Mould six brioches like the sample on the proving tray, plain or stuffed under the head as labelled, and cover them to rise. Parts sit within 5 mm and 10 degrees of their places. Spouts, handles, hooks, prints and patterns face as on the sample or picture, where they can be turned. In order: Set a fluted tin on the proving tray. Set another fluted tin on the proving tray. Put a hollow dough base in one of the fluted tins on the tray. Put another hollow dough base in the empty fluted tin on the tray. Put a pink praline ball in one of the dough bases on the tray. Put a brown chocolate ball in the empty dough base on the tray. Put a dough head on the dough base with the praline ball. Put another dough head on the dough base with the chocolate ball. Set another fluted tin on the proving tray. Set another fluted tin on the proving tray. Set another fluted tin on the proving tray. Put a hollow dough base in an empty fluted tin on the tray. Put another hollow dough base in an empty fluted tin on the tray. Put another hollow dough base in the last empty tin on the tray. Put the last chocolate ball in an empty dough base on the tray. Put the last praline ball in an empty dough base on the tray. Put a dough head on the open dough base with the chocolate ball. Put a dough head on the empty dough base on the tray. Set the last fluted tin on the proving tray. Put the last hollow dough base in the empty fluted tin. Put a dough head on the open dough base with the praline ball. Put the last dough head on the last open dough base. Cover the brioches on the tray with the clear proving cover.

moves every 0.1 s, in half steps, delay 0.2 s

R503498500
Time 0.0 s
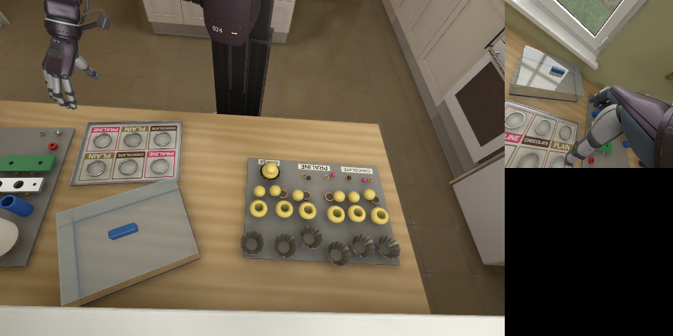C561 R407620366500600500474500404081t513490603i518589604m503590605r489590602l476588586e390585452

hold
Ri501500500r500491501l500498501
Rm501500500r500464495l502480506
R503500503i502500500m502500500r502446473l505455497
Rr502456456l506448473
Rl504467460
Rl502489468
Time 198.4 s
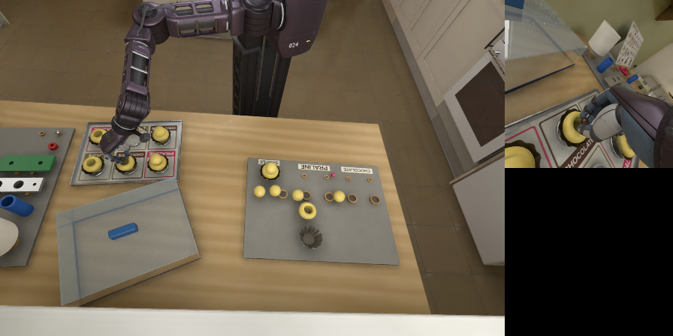C561 R411680353500600500413500450008t513527605i520548606m505547606r492534549l482534544e436618432

Re499494496
hold
hold
hold
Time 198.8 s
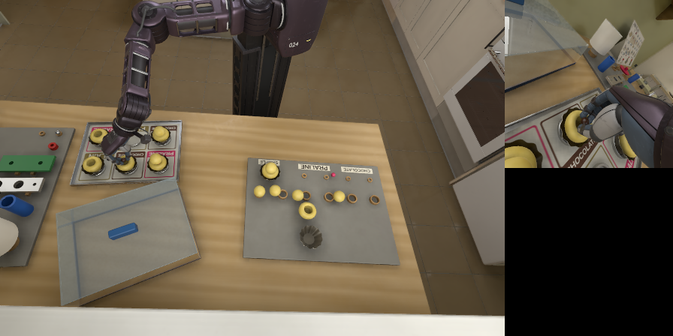C561 R411680353500600500413500450008t513527605i520548606m505547606r492534549l482534544e436617431

Rt500504499i499498499m500498499
R501496501t500501500i500499500m500499500
R503498500t500498500i500502500m500502500
R503494500t500496500i500504500m500504500
R503470500t500490499i501512499m500513499r500500502l500500501
R507440499500498500500i500511499r500500504l500500502
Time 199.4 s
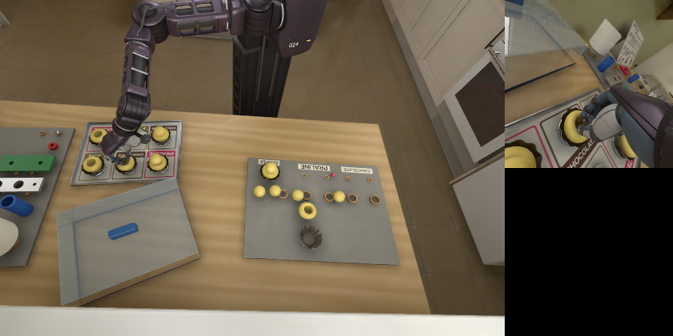C561 R411680353500600500413500450011t513525605i520549606m505549606r492534549l482534544e436617431

R535428491500488500500t500496500i500507500m500508500l500499502
R568434478500478500500m500502500r500500504l500500501
R595458469500472500500r500500502l500500501
R609482463500470500500t500501500m500499500r500500502l500500501
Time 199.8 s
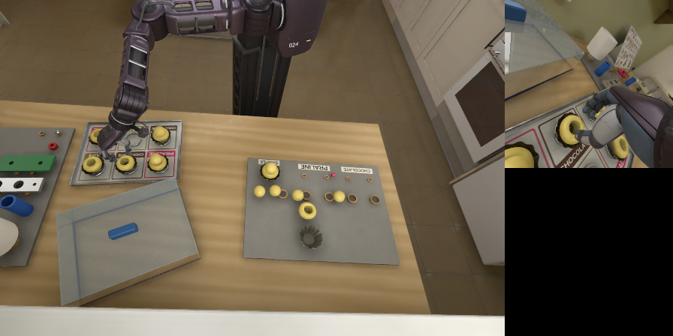C561 R415669352500600500416500446030t513517604i521560605m505560605r492534553l482533546e436615433

R616496462500470500500
R616500465501470499500l500500501e509510463
R618500469501470499500l501500501
R619498473500470500500l501500501
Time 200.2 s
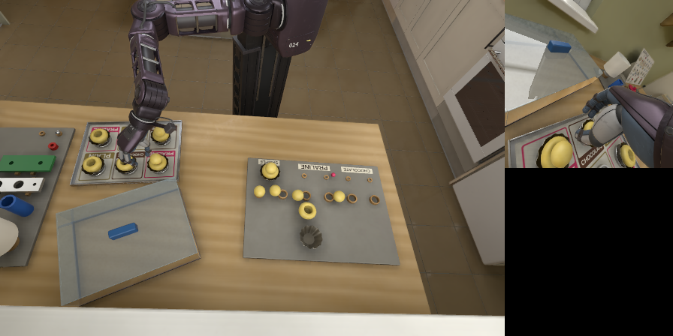C561 R435666345500600500428500431029t513519604i520560605m505560605r492534555l482533547e437615427

R619498476500470500500l500500501
R620500477500470500500l500500501
R619500482500470500500l500500501
R619500485500470500500l500500501
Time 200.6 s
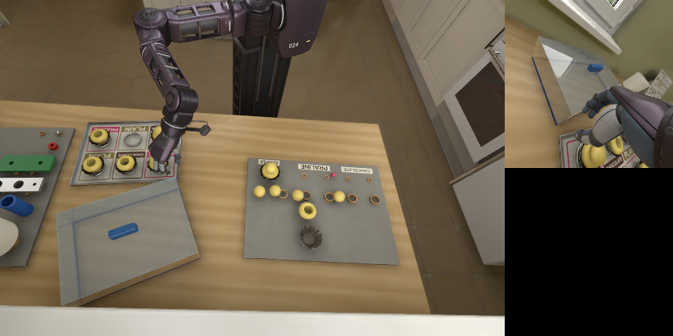C561 R458666340500600500444500417028t513519604i520560605m505560605r492534555l482533548e440616419

R620498489500470500500
R620498492500470500500
R620498494500470497500
R620500497501470499500l501500501
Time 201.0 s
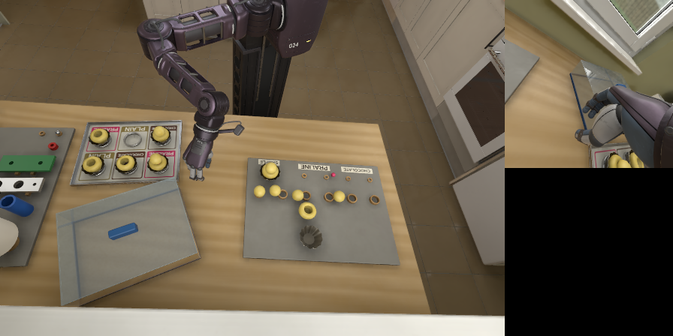C561 R482666337499600500462500408028t513519604i520560605m505560605r492534555l482533549e446618408

R620500500500470500500
R620500503500470500500e547502443
R622500507499470499500e550498445
R620498509499470499500
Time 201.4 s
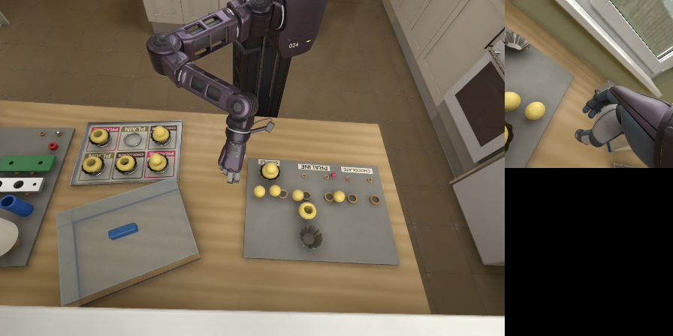C561 R505666337500600500481500402028t513519604i520560605m505560605r492534555l482533550e455619397

R620498514500470500500e560494447
R619498516500470500500
R620498520500470500500
R619500521501470499500
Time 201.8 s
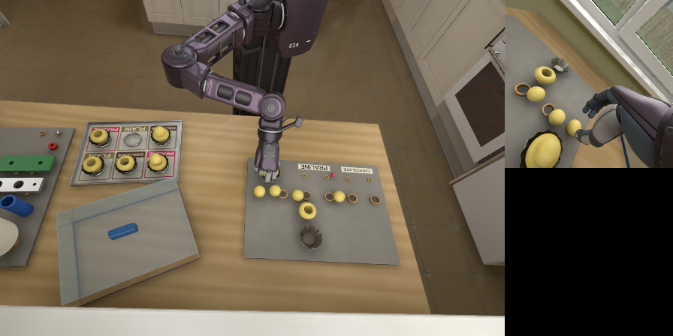C561 R529666339500600500502500400028t513519604i520560605m505560605r492534555l482533550e467618386

R617500523501470499500
R616498524499470499500
R616498530499470499500
R616500533500470500500
